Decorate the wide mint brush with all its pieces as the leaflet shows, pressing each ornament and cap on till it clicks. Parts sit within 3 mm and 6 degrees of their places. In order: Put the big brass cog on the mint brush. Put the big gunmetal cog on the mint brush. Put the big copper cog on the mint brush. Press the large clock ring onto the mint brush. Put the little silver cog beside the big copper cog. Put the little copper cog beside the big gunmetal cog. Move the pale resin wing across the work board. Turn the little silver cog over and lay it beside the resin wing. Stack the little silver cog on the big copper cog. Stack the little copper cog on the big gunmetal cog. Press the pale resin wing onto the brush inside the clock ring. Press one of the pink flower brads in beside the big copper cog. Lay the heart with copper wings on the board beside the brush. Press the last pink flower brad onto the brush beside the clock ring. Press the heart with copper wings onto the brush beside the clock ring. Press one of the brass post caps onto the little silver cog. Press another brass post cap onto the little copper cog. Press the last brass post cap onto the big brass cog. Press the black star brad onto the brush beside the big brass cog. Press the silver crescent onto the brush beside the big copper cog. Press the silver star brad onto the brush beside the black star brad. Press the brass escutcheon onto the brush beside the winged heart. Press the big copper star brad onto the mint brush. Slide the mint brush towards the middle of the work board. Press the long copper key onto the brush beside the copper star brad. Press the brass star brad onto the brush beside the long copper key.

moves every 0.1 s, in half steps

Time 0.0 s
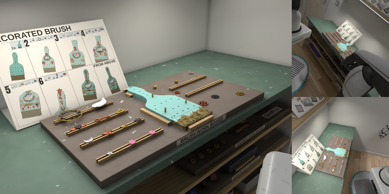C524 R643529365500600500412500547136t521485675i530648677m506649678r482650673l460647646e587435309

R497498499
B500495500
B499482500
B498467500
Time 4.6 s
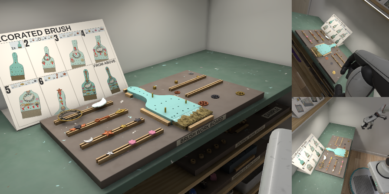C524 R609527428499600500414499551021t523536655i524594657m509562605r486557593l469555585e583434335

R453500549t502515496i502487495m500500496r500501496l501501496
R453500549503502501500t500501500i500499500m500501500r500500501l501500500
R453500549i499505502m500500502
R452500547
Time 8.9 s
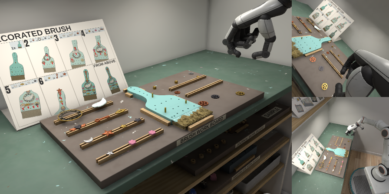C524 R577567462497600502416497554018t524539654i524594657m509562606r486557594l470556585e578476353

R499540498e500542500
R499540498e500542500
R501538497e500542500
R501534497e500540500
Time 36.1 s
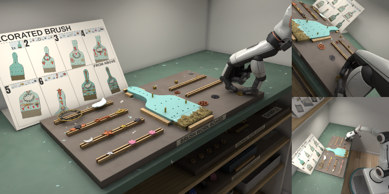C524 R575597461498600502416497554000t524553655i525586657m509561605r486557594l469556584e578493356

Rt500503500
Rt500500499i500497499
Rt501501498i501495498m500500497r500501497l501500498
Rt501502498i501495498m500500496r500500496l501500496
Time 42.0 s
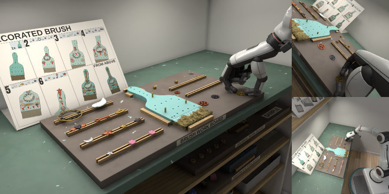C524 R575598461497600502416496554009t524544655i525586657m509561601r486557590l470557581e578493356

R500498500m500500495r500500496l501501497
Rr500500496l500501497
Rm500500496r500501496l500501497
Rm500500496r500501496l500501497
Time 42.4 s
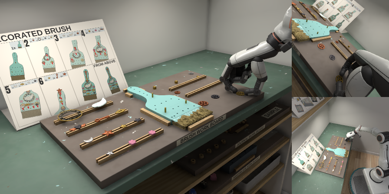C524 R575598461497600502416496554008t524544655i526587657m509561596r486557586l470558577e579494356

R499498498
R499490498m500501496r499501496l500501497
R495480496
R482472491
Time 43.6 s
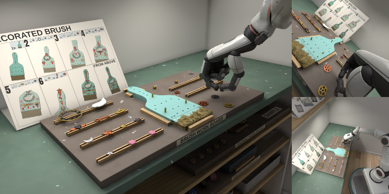C524 R554590452498600503416497554000t524555655i526576657m509561605r486557593l469555584e569485344

R501496494500500500500t500496500i499506500
R508492483t500489501i499511499
R516490470t500485500i498516499
R526500456
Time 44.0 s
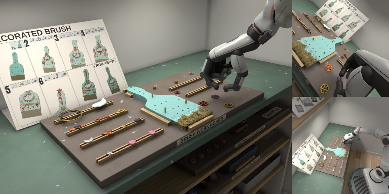C524 R556589449498600503416496554006t524547655i525586656m509562606r486557594l469555584e569483341

R526512453i499506500
R518520466498500501500
R509518482
R503510493
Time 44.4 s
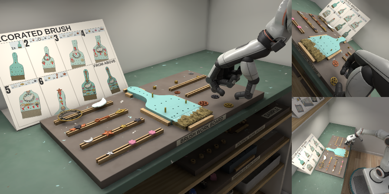C524 R560592441497600503416496554015t524541655i524592656m509562606r486557594l469555584e570482337

hold
hold
R497506495
R494514492
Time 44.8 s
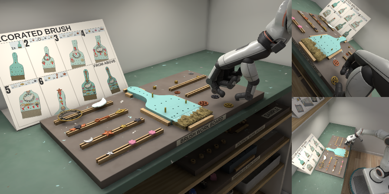C524 R560593441497600502416496554015t524541655i524592656m509562606r486557594l469555584e570482338

R494518492
R494518492500498500500
R497514495
R498510497
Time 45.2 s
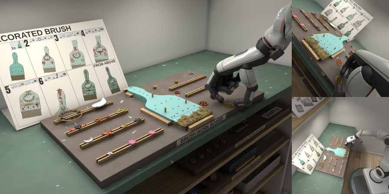C524 R559597440497600502416496553015t524541655i524592656m509562606r486557594l469555584e570482338

R499508498
R499506498
hold
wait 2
R499498498t500504500i500497500
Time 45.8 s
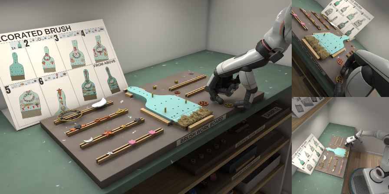C524 R559598440497600502416496554015t524541655i524592656m509562606r486557594l469555584e570483339

Rt500506500i500495500
hold
Ri501495500
Rt500499499i500498499
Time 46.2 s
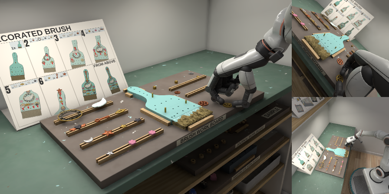C524 R559598440497600502416496554008t524546655i525589657m509562606r486557594l469555584e570483339

Rt501503497i501495497m500500497r500500497l501501498
Rt501507496i501492496m500499495r500500496l501501496
Rt501509496i501491496r500500496
Rt501511496i502490496m500500495r500500496l501501496
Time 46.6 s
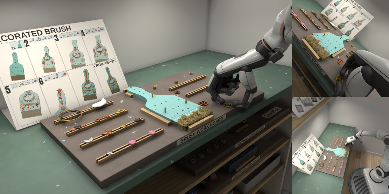C524 R559598440497600502416496554008t524545654i525587656m509561601r486557590l470556581e570483339

Rm500500495r500500496l501501497
Rr500500496l501501497
Rm500500496r500501496l500501497
Rm500500496r500501496l500501497
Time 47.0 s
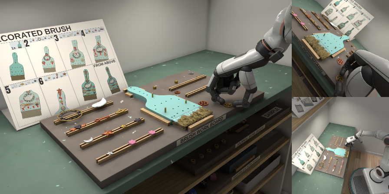C524 R559598440497600502416496554008t524545654i525587656m509561596r486558585l470558577e570483339

R499496498
R499488498m500501496r499501496l500501497
R497480499
R483472497
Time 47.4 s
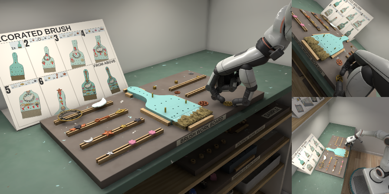C524 R559596440497600502416496554009t524545654i525587656m509562591r486559581l469559573e570482338

R463468496m500502498r500502498l500500499
R437470497
R418476497
R407484495
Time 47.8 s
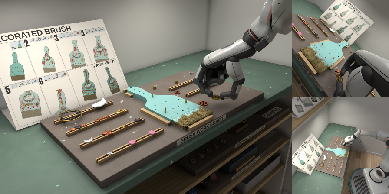C524 R546590439497600502416497554010t524545654i525587656m509564589r486560579l469559572e566480334

R409488494
R421492494
R435496496
R454502497
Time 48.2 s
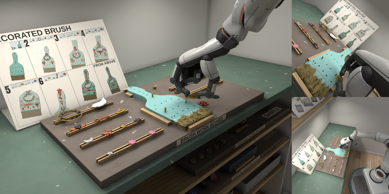C524 R529589438498600502416497554010t524545654i525587656m509564589r486560579l469559572e562480332

R472506497
hold
hold
hold
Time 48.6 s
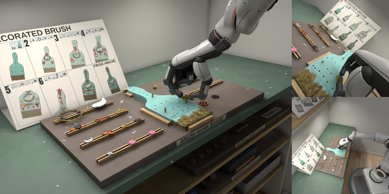C524 R525590438497600502416497553010t524545654i525587657m509564589r486560579l469559572e561480332

R499500498
R499500498
hold
R501500497
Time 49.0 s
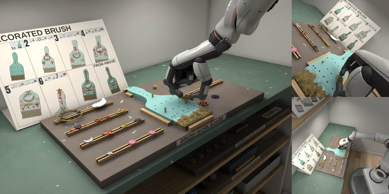C524 R525590438497600502416496554010t524545654i525587657m509564589r486560579l469559572e561480332

R501502497
R500504500
R500506500
R500508500
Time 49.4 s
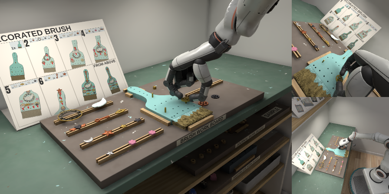C524 R525591438497600502416496554010t524545654i525587657m509564589r486560579l469559572e561480333

R501508497
R501508497
R499508498500502500500
R500508500
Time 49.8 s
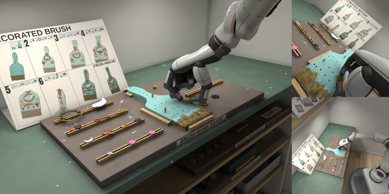C524 R525593438497600502416496554010t524545654i525587657m509564589r486560579l469559572e561480333

hold
hold
hold
Rt502511496r499501500
Rt502508497i501492497
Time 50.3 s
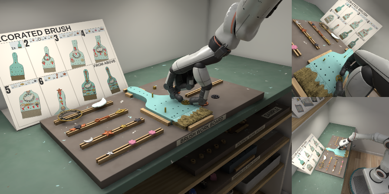C524 R525594438497600502416496554010t524545655i525587656m509564589r486561579l469559572e561480334

Rt500503499i500497499r500500499
Rt500499500i500501500r501500500
Rt500498500i500502500
hold
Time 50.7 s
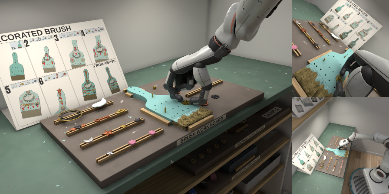C524 R525594438497600502416496554011t524544655i525588657m509564589r487561580l469559572e561480334

Ri500502500m500499504r499499502l500499502
R499498498m500499508r499498506l501496504
R499488498m500499508r499498505l501497507
R503478501t500499500i499501500m500500509r500498509l501499504
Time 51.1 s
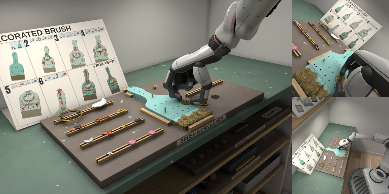C524 R525592438497600502416496554012t524543655i525590657m509563597r486558585l469555578e561480333

R518476512m500499508l501500503
R536484524m500499507r500499506l501500502
R556492539m500500503l500500502
R571496551m500500502r500500503l500500502
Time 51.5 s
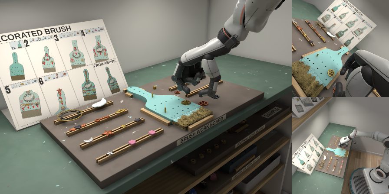C524 R534589445497600502416496554013t524542655i524591657m509562604r486557592l469556581e563481336

R576500555l500500502
R575504553l501500502
R565508545l501500503
R552510537
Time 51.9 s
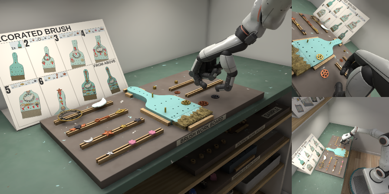C524 R550591456496600501416496554013t524542655i524591657m509562605r486557594l470556584e568486347

R536512524
R521510513
R508506504
R500500500502500499500
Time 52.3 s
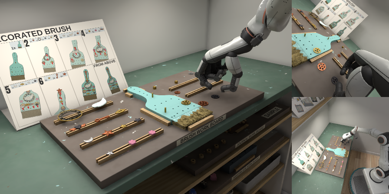C524 R554593459497600502416496554013t524542655i524591657m509562605r486557594l470556584e570489351

R499498498
hold
R499500498
R497506495
R494512492
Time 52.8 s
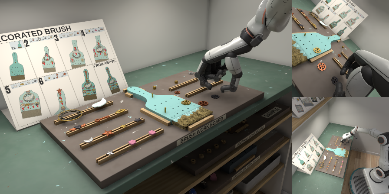C524 R554593459497600502416496554013t524542655i524591657m509562605r486557594l470556584e570489351

R494516492
R494516492
R498514494
R498510497
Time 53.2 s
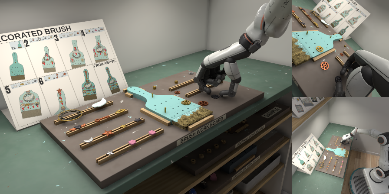C524 R553597457497600502416496554013t524542655i524591657m509562605r486557594l470556584e570489351

R499506498
R499506498
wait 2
R501500497
R501498497t500503500i500497500
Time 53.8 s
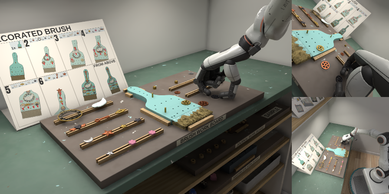C524 R553598457497600502416496554013t524542654i524591656m509562605r486557594l470556584e570489352

Rt500505500i500495500
Ri501495500
Rt500503500i501495500
Rt500502500i501495500
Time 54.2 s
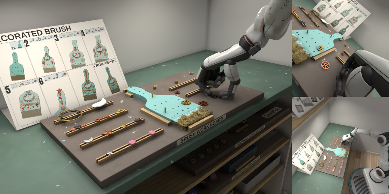C524 R553598457497600502416496554007t524546655i525587657m509562605r486557594l470556584e570489352

Rt500500499i500498499
Rt501504497i501494496m500500496r500501496l500500497
Rt501508496i501491495m500499495r500500496l501500496
R499498498t501509496r500500496l501501496
